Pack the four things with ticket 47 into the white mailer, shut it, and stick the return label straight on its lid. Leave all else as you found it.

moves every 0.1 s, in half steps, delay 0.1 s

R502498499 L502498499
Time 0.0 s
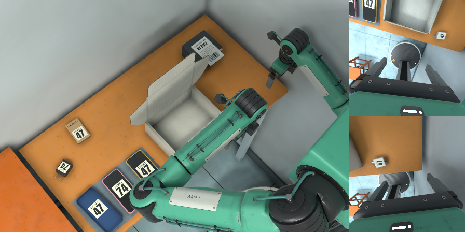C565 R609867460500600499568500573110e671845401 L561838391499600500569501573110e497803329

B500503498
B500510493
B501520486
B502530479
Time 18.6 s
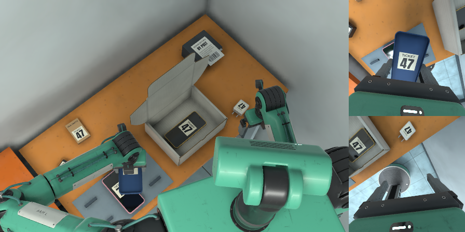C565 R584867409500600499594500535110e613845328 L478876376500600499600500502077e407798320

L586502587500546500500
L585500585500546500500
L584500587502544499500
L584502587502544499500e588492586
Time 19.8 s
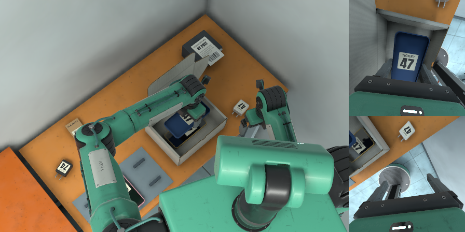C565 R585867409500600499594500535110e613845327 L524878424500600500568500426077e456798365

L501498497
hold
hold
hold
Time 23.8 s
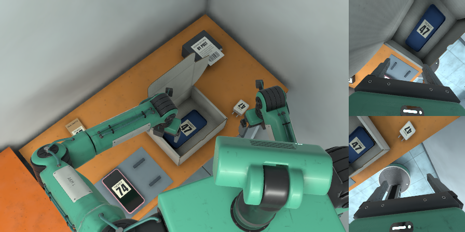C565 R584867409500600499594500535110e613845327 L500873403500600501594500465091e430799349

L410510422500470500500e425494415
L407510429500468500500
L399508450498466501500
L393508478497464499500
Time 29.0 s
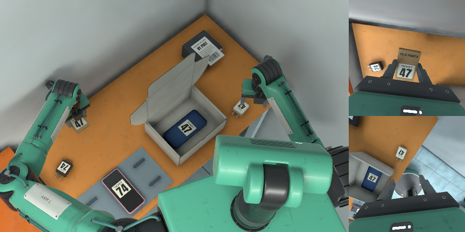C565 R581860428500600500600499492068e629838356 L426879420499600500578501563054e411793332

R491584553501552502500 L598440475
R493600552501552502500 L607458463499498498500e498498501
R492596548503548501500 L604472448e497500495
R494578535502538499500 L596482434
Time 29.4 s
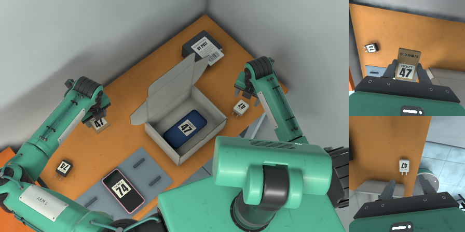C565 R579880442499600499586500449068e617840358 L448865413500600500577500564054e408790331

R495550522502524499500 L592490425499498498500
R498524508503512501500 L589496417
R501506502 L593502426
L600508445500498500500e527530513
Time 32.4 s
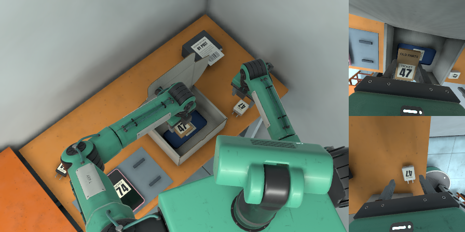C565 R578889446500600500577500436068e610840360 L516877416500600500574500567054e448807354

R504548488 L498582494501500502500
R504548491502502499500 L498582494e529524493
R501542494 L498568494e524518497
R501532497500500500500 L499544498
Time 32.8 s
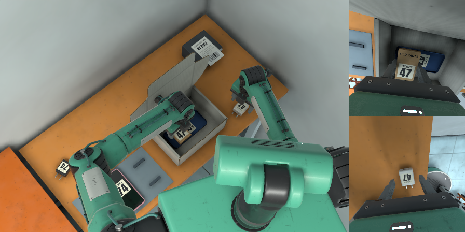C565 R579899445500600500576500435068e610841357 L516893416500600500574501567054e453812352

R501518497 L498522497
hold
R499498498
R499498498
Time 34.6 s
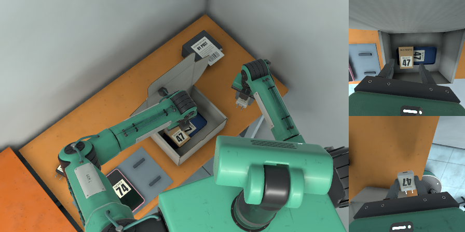C565 R578884445500600501590500457041e615839359 L515877416496599511589499546069e446806354

R460450485500452500500 L471410488522546505500e432450494
R445464481500452500500 L466412484521546503500e428450484
R436476477500452500500 L463414479522546500500e424448475
R428488472500450500500 L462418477522546500500e421448465
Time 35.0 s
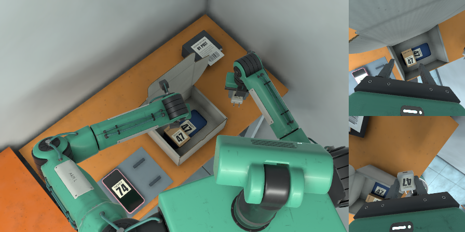C565 R568875442501600500600499493041e617837364 L508857414500596529599497512069e431795353

R421496470500450500500 L460422478521546499500e421444458
R419502469500452500500 L455428481522546498500
R417504470500452500500 L450440485521546496500
R417502470498452501500 L445456488520546494500
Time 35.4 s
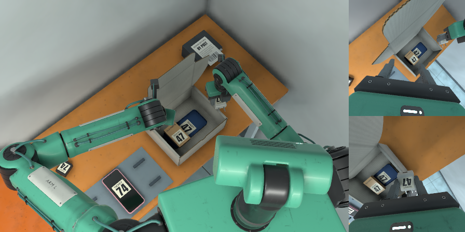C565 R551875436501600500595499530041e613836367 L499841410514589543597497476069e413783343

R417502470498452501500 L439470494522546493500
R425502472500456500500 L434484497521546492500
R440500477501464502500 L430500502520548490500
R461500484501478502500 L432508505518542491500
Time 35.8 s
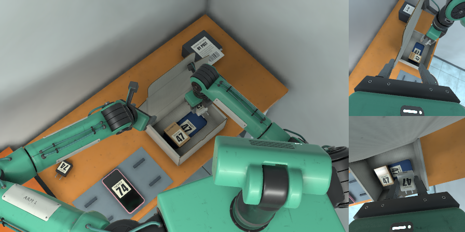C565 R533876430501600500579499561041e605835372 L485836409535581547582498443069e398773326

R484500494500490500500 L445512507515534490500
R496498498 L464510506510524494500
L483504504
hold
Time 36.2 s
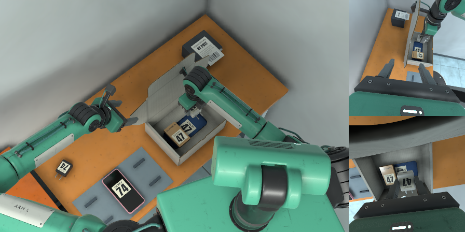C565 R529876429501600500574499567041e602834373 L473838411550574545567499426069e393767317

L503498498501502502500
hold
L502498496500500500500
hold
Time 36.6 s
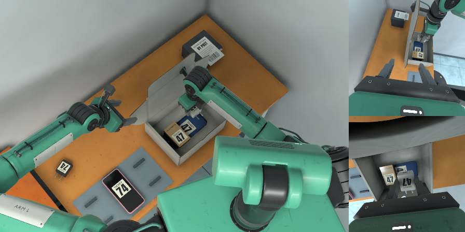C565 R529876429500600500574500567041e602835373 L473838411550574545566500425069e392767316

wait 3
L504500500
R506498498 L507500500
L509498499
R504500500
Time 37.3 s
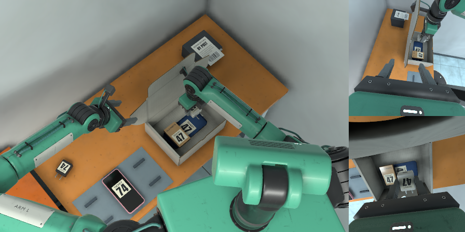C565 R530876429501600500575499567041e603835373 L473839411550574545567500425069e393767316

hold
hold
R503520498
R502544496
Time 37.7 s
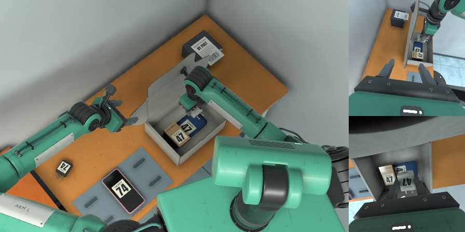C565 R530876429501600500575500567041e603835373 L474838411550574545567500425069e393767317

R504562495
R504570495501498502500
R504572495
R504564495
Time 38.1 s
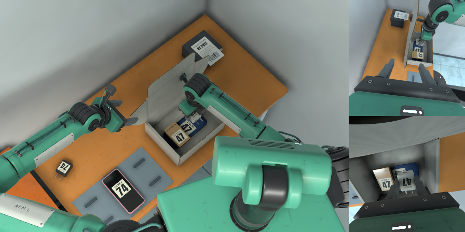C565 R530889428500600500574500567041e603836370 L474838411550574545567500425069e393767317

R502546496
R503528498
R502512499
R502502499
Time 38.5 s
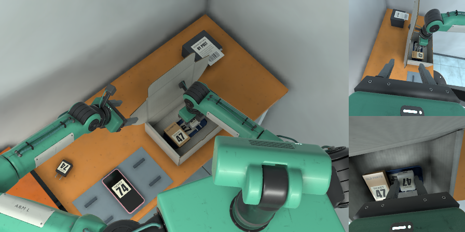C565 R530900428500600500574500567041e602837368 L474838411550574545567500425069e393767317

hold
hold
R503498498500500500515
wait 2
R502498499
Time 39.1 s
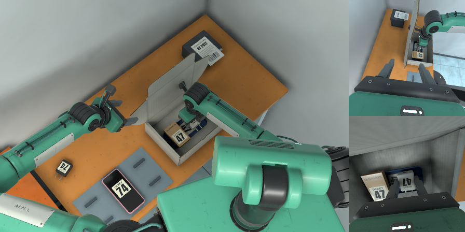C565 R531901428500600500574500567041e602837368 L474838411550574545567500425069e393767317

hold
hold
hold
hold
R502484499501498502500
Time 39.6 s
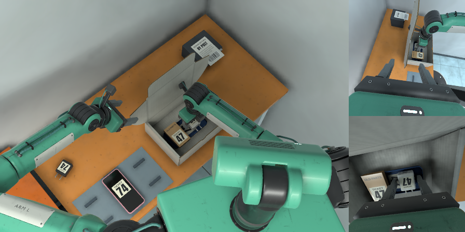C565 R530901428500600500574500567056e602837368 L474838411550574545567500425069e393767317

R502458499501496502500
R503430501502486503500
R501410502504472507500
R502402503506460510500e538484533
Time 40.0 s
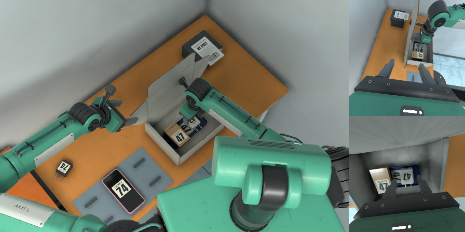C565 R530890428498600502568500573056e604836369 L474838411550574545566500425069e393767317

R505402508508454512500 Le500492507
R511404517506452513500
R519406526504454514500
R525410532502454515500
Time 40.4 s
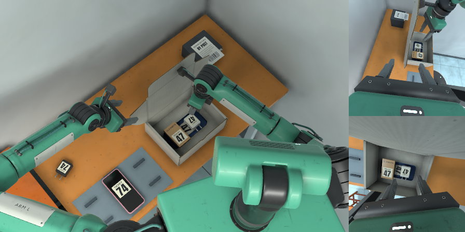C565 R532868431487599505539501592056e613832376 L474838411550574545567500425069e392766317

R528414537501452516500
R530416540501452516500
R531418542500454514500
R529426546500454514500
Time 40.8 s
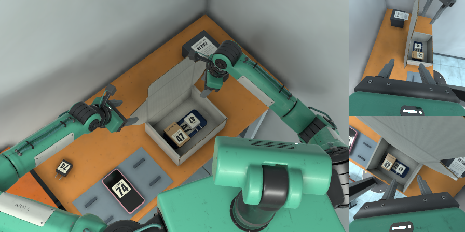C565 R538850439475597499504502600056e622824386 L474838411550574545567500425069e392766317

R525436550500454514500
R521452555498452515500
R515468561498452515500
R508482568497454514500
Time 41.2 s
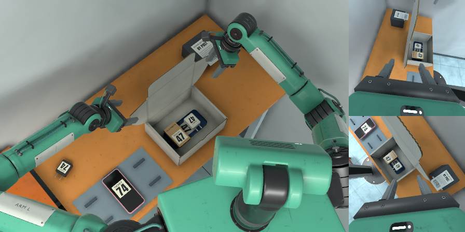C565 R543838451467593487468502595056e626815396 L474838411550574545567500425069e392766317

R504498573494454513500
R501510568496458512500
R498514556496466509500
R498510537499478506500
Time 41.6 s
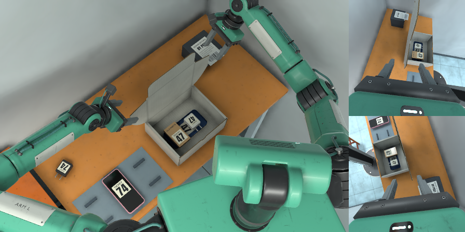C565 R543838467464589471439501579056e618805406 L474839411550574545567500425069e392766317

R498504515501490502500
hold
R503500498501500502500
hold
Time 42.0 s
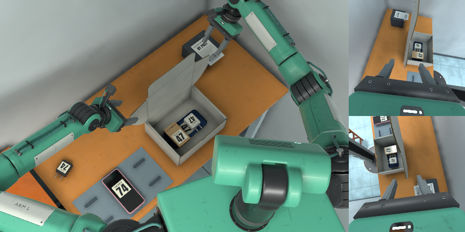C565 R543839471465588468433500574056e613801410 L474838411550574545567500425069e392766317

R502500499500500500500
hold
hold
hold
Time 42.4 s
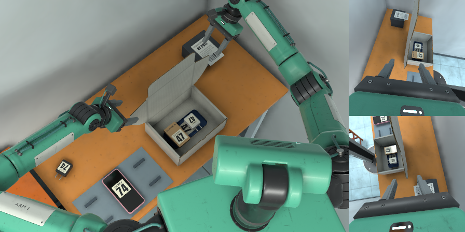C565 R543840471465588468433500574056e613801410 L474838411550574545567500425069e392766317

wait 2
R500496496
hold
R501498497
hold
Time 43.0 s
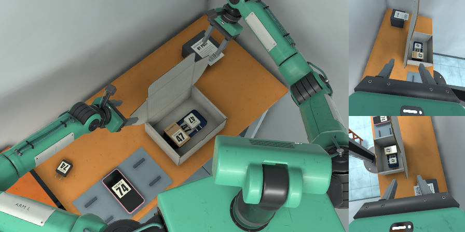C565 R543840471465588468433500574056e613801410 L474838411550574545567500425069e392766317

hold
R496518490500500500480 L508520502500500500467
R490542485 L515544509
R486556483502498499500 L518560513
R486558483 L519564514
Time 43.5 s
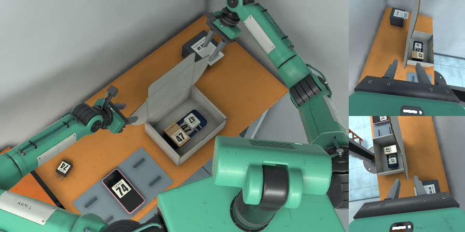C565 R542844469465588468433500574036e612803409 L476843412550574544566500425039e394769319

R487560480 L519564514501498502500
R486558478 L520562513
R485552481 L519556511
R489544483500498500500 L515546509
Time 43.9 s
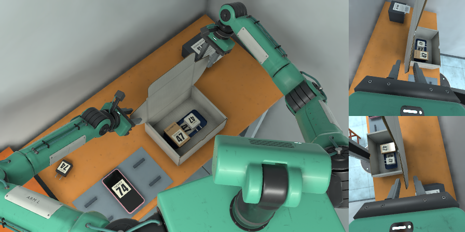C565 R538857466466588468432500574036e610808405 L479858416550574545567500426036e399778325

R495524492 L509526504
hold
hold
L501496497
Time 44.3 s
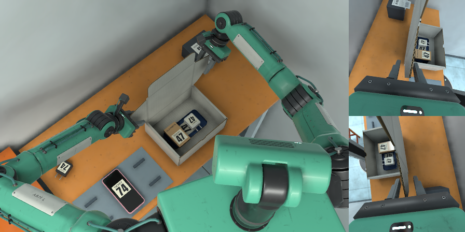C565 R536864464466588468432500573036e608809404 L481865417550574545567500426036e402782327

R502498496500500500464 L502496499500500500464
L502498499
hold
hold
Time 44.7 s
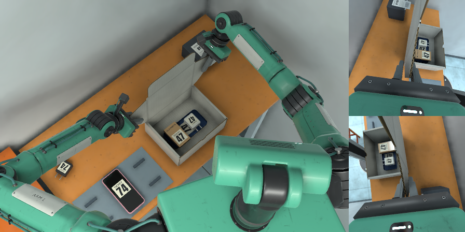C565 R537864464466588468432500573002e608809404 L481864417550574545567500426009e402782327

R501498497500504500500 L502498496500496500500
R505498492501516502500 L507498493500484500500e503512493
R507498488501530502500 L512498490499472498500
R509498485501542502500 L517498486499460498500
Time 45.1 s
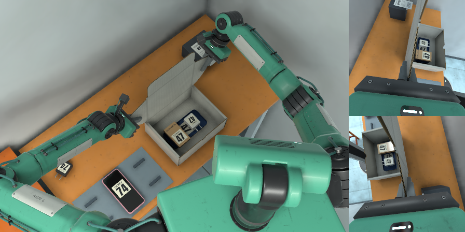C565 R537864463464588470436500577002e610811403 L482865417547574548571501429002e402783326

R510498482501548502500 L520498487499452498500
R509498480501552502500 L522496490499448498500
R507498481501552502500 L522496493499446498500e545576481
R504500481501552502500 L521498496499446498500
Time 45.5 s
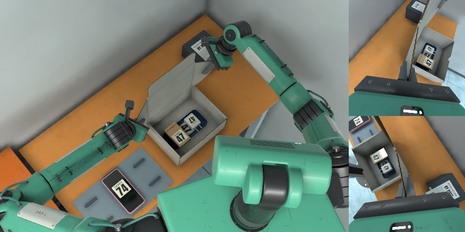C565 R539864460456588484466500594002e619818394 L484864414528574561590501457002e407800316

R503500479501552502500 L522498498499448498500
R500500478501552502500 L522498498499448498500
R499500477502552503500 L523498499502448499500
R499502477503552505500e503536441 L525500498504450500500e574554519
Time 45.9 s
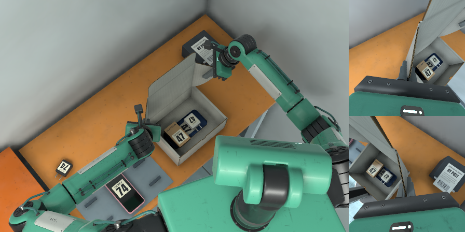C565 R539864457453588500500500600002e625825384 L488864414504574567600501492002e419816314

R498504475504550507500 L526502500506450501500e578548522
R498504475506550510500 L526502500509452504500e585546522
R497508473509548513500 L528504499512452504500e588544520
R498512471512546519500 L529508498516454506500e589538517
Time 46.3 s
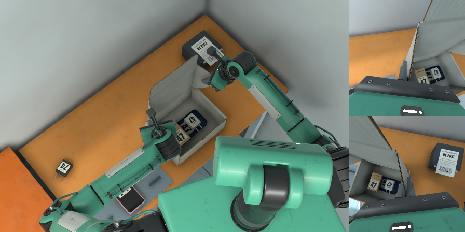C565 R539864451455586524544498590002e626833370 L493865414472570566593503536002e437827317

R499514469515542524500 L530510495523458509500e586532516
R505522471521532529500 L530516491529470515500
R509528470527520535500 L527522487533480522500
R513534473533508536500 L525528484536492527500
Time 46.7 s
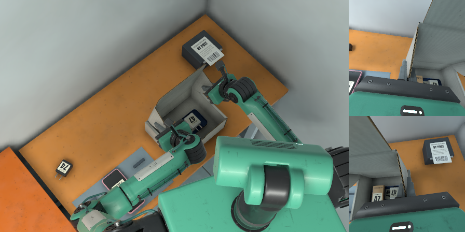C565 R540867446453574548570499571002e625841349 L498868412445554564577502564002e455834320

R515536476537500536500 L524530482535500532500
R514534481533498529500 L519528485530504528500e530506507
R510528486526498522500 L515522490521504522500
R504516491515498512500 L508512495512504511500
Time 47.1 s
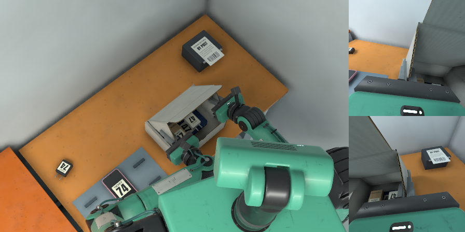C565 R543873442439545566573500568002e633841333 L502874409434521572574501568002e464837319

L506504498502504503500
R498502494
hold
R497502495501498497540
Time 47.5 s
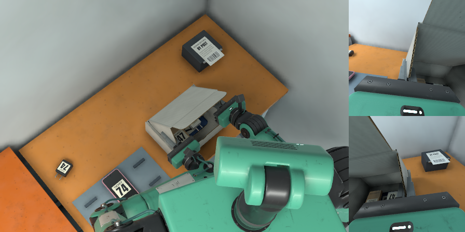C565 R544875441437537568573499568002e636840332 L502875408433513573574501567002e466838319

R497502495499498498540
R498502497500500500540
R499500498502500499540
R501500497502500499526
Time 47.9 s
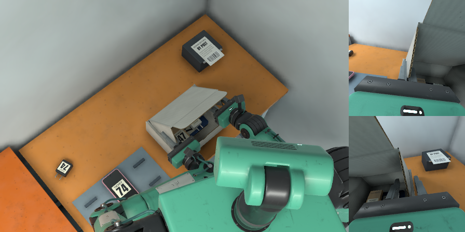C565 R544875441437537568573499568048e636840332 L503875408434514574575501567002e466837319

R501498497500500500500
R504496495
R519486478
R539476456
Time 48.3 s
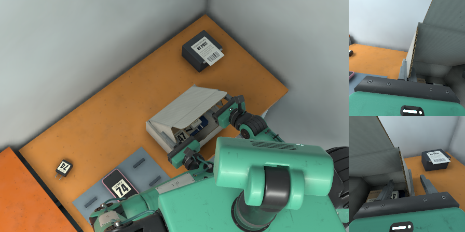C565 R544875440437537568573499568074e637840332 L503875408434514574575502567002e466837319

R556460436503498498500
R560446424506494494500
R538436426514484484500
R508430435521472477500
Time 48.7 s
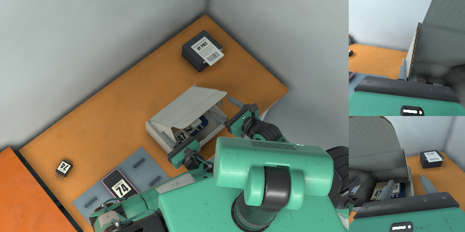C565 R555867428436538567572496570074e649834320 L503875408434514574575502567002e466837319

R491432444525464472500
R483436451527462471500
R481436455525462472500
R480436458525462472500
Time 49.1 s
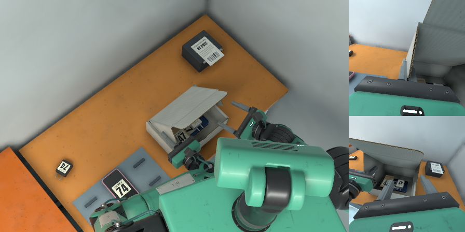C565 R555853415429540558550471582074e665823325 L503875408434514574575502567002e466837320

R477438467525464472500
R473438477525464472500e529454593
R469440489525462472500e516454606
R467442500525462472500
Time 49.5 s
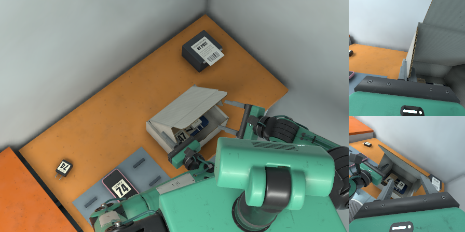C565 R550840408424546545518448583074e675813342 L503875408434514574575502567002e466837319

R463444512524464471500
R459446521524464471500
R457446525525462472500
R457450530523464473500
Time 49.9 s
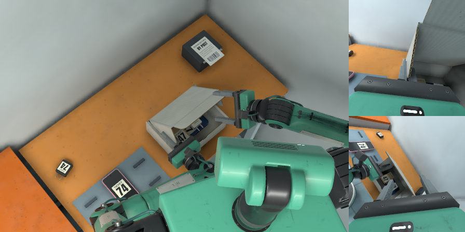C565 R543828411424556533482433572074e673804367 L503875408434514574575502567002e466837319

R456468535519470478500
R457492537515478483500
R468520528508488490500
R481540515
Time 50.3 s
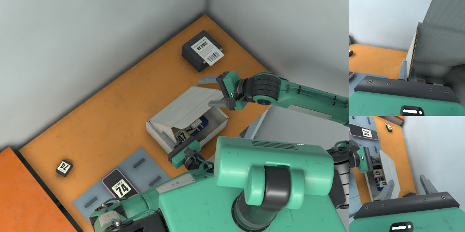C565 R534822419428565525455429554074e663801385 L503875408434514574575502567002e466837319

R501548494494500494500
R518550479485502488500
R516556480474502478500
R505558490466500469500
